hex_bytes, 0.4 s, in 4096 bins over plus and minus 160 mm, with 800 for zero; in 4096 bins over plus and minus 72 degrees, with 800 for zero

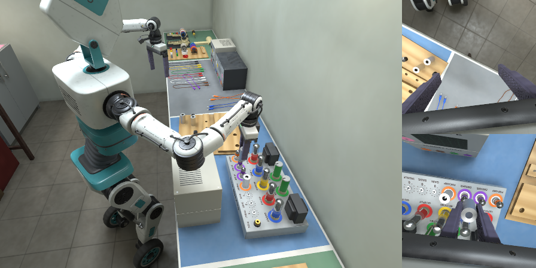R 167 724 732, -1 100 1, -12 -1 99, 29. L -248 633 1326, 0 100 0, -69 0 72, 128. Base. Camera 916, -1 64 77, 100 1 0

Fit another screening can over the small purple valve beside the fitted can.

7B477498E800800800D97800800800800800800000800800800
